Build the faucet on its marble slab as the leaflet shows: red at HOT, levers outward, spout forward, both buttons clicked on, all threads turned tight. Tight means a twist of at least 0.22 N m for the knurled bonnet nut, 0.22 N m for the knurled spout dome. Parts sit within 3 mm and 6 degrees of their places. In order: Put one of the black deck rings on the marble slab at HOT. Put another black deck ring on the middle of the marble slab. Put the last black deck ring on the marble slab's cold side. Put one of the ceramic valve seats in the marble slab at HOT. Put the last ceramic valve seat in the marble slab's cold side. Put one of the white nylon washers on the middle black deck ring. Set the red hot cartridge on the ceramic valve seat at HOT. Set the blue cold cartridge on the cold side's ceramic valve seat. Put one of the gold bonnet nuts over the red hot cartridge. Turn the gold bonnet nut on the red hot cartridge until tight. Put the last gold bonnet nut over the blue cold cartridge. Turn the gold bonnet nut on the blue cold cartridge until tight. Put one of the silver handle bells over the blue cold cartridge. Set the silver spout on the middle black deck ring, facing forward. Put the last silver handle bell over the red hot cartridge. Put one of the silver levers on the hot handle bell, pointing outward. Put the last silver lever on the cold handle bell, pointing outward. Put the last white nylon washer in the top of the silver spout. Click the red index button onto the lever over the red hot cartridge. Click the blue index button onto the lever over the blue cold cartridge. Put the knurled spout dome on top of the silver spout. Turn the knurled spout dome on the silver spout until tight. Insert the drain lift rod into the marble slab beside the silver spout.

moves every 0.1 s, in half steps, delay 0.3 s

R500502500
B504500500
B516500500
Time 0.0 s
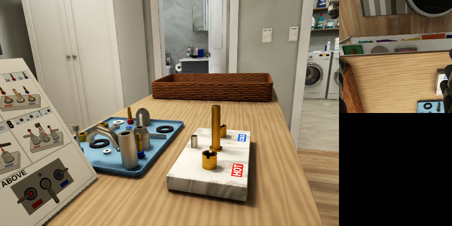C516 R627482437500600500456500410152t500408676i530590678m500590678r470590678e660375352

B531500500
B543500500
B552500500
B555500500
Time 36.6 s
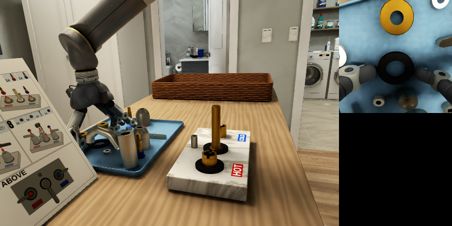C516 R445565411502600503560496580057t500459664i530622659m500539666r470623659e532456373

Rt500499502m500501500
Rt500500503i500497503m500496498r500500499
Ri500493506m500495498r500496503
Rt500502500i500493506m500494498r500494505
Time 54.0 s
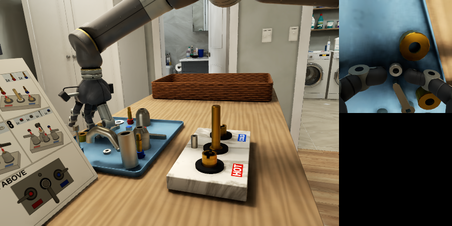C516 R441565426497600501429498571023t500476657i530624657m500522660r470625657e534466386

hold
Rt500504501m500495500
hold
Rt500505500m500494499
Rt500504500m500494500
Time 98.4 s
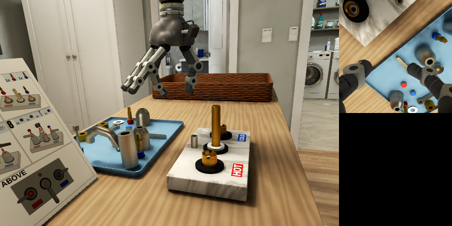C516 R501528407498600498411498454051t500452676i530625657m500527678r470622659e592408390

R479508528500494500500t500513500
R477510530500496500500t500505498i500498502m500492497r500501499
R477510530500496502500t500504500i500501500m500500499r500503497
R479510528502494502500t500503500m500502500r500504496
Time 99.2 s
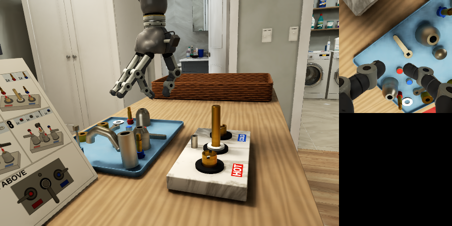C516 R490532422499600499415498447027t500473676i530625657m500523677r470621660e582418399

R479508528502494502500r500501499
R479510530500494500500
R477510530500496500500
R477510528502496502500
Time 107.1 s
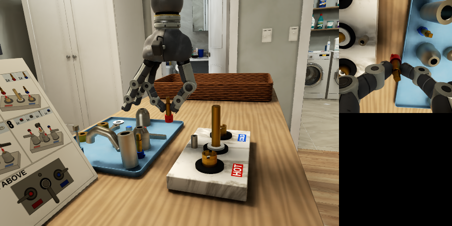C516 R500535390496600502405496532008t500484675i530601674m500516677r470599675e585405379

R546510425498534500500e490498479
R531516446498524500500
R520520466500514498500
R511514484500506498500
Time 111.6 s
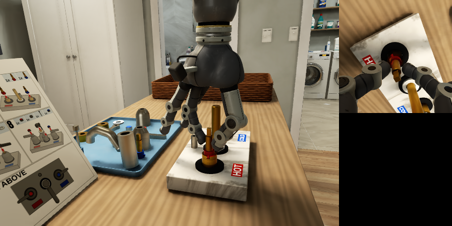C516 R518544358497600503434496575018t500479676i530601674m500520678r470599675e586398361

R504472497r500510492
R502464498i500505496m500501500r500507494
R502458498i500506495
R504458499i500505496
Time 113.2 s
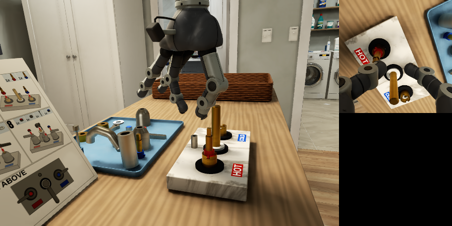C516 R505529367498600502432497574027t500474676i530624657m500524678r470624657e588398363

R418522563
R435542548500498502500
R457558530500496502500
R478556516
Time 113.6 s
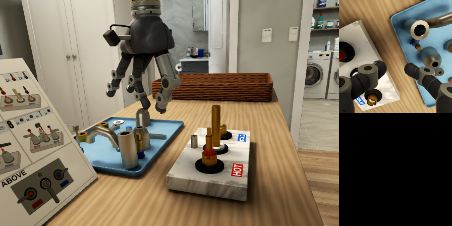C516 R487531381500600501430500571027t500474676i530624657m500524678r470624657e577406374

R492546503
R502526498
hold
hold
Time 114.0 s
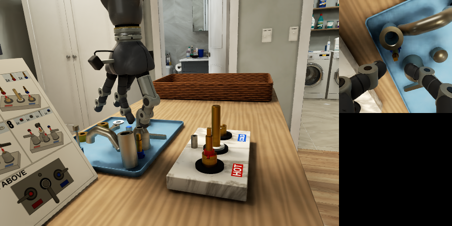C516 R478542387501600500428501570027t500474676i530624657m500524678r470624657e565417382

hold
hold
hold
R504512499
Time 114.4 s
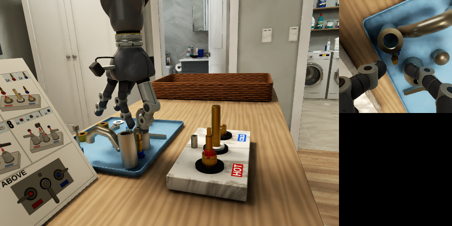C516 R478544387500600501428500570027t500474676i530624657m500524678r470624657e564418382

R504526497e471538519
R504534497
R504534499
R504532499
R502528498
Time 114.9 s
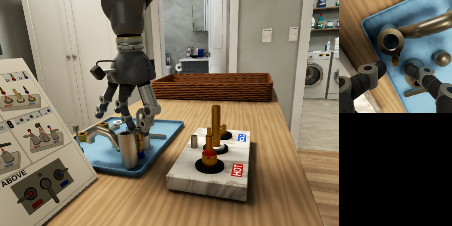C516 R478547387500600500428500570027t500474676i530624657m500524678r470624657e563420383

R502522498
R502516500
R504508499
hold
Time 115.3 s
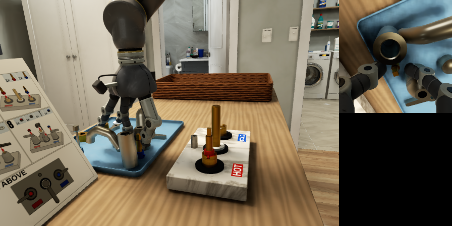C516 R478554387500600500428500570027t500474676i530624657m500524678r470624657e560423384

hold
hold
Rt500504500m500496500
Rt500505500
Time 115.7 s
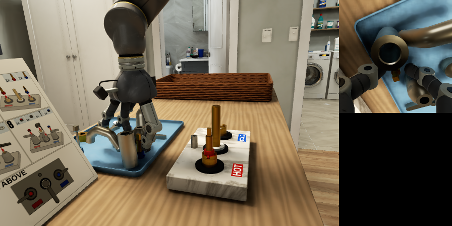C516 R478556387500600500428500570027t500474676i530624657m500524678r470624657e559424385

Rm500495500
Rt500505500m500495500
Rt500505500m500495500
Rm500495500
Rt500505500m500495500
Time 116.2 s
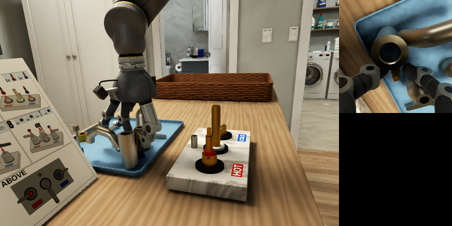C516 R478556387500600500428500570018t500478676i530624657m500520678r470624657e559424385

Rt500501499m500498499
Rt500505498i500497503m500491496r500496503
Rt500509496i500493506m500485493r500493506
Rt500511496i500493506m500483493r500492506
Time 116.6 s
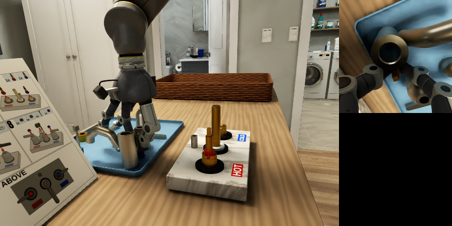C516 R478556387500600500428500570011t500482676i530624657m500516679r470624657e559424385

Ri500492506r500492506
R502498500i500492506r500492506
R502492500i500492506r500492505
R502486498i500492505r500492505
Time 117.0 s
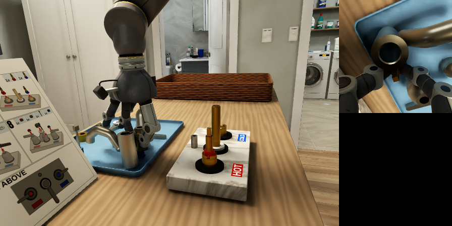C516 R478556387500600500428500570009t500483675i530618663m500515677r470617663e559424385

R502482498i500492505r500492505
R504476499r500492505
R504470499i500494504r500492505
R502468498i500495503r500492504
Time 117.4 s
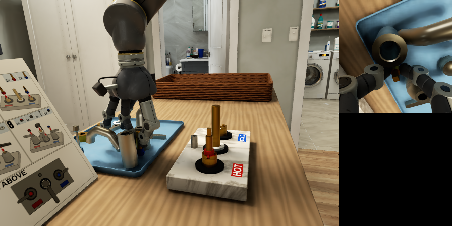C516 R478554387500600501428500570009t500483675i530608670m500515677r470607670e560423384

R502480498
Ri500499500
hold
Ri500499500r500498500
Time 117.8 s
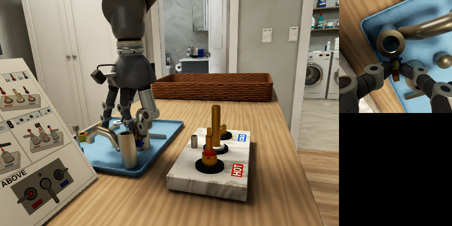C516 R478548387500600501428499570009t500483675i530601674m500515677r470597675e563420383

R506498499500502500500i500497501
R521486502500516500500
R540474507500530500500i500496501
R559472510500544500500
R573478513500556500500e528478495
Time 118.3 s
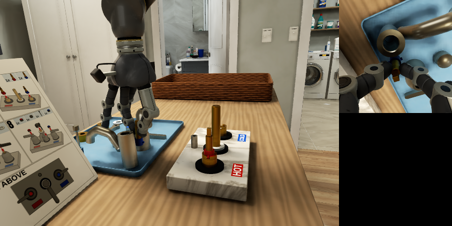C516 R478547387500600500429500570009t500483675i530599675m500515677r470594676e563419383

R584482518500566500500e533474492
R593480520502574500500e536472484
R597480518502576500500
R597484518500576500500
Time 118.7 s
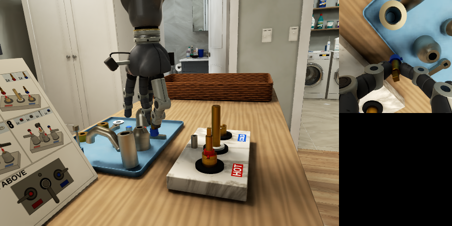C516 R490542389500600501456499590009t500483675i530595676m500515677r470594676e572411379

R593490518500574498500
R588494517500570498500
R575498513500560498500
R563502511500548498500
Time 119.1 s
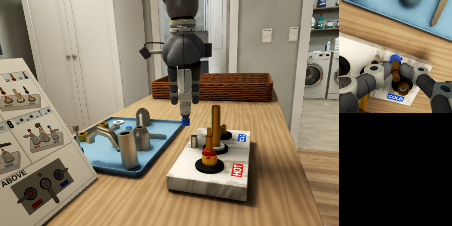C516 R514538395500600502521498598008t500483675i530595676m500515677r470594676e588400369

R546508510502536498500
R534512506502524498500
R518510501500512498500
hold
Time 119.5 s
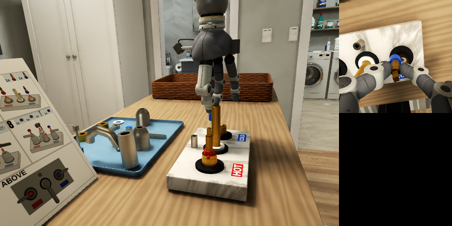C516 R528537397501600501557498582008t500483675i530595676m500515677r470594676e593397364

hold
hold
R502506500502498502500
R502512500
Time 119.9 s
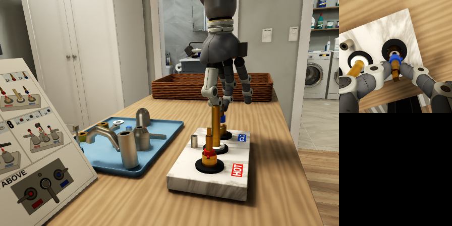C516 R532539398503600501567497574008t500483675i530595676m500515677r470594676e594397364

R502512498
R502508498
R504506499
R504504499
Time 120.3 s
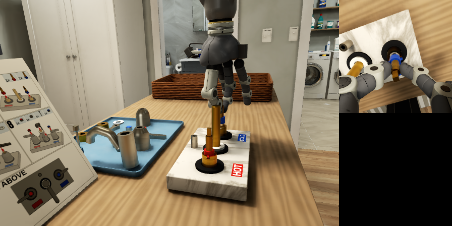C516 R532540398502600502566497575008t500483675i530595676m500515677r470594676e593397364

hold
R502504498
hold
R504504499
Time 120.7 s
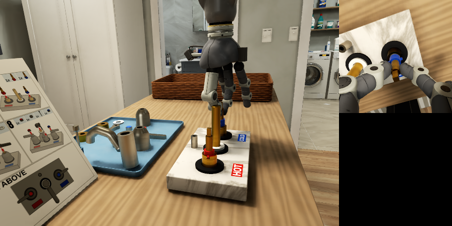C516 R532542398502600502566497575008t500483675i530595676m500515677r470594676e592397365

hold
R502504500
R502504500
R502504500
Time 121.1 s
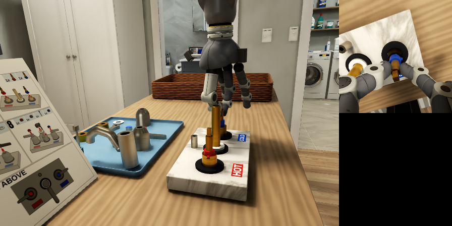C516 R532542398502600502566497575008t500483675i530595676m500515677r470594676e592398365

R502506500
R502508498
hold
hold
